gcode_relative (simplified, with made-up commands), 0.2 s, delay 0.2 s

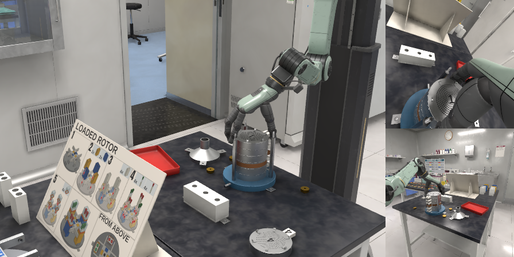R 573 35 151, 4 4 -100, 74 -68 0, 115, tips 20 -11 148, 27 125 149, 6 125 150, -17 125 146. Base. Camera 1739 797 749, -70 -61 -38, -66 76 0

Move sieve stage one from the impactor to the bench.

G91 G1 X0.0 Y0.0 Z0.0 A0.0 B0.0 C0.0 S101.0
M100 (thumb) 0.2 1.6 0.1
M100 (index) -0.1 5.3 -0.2
M100 (middle) -1.0 3.2 0.0
M100 (ring) 0.0 -1.7 0.0
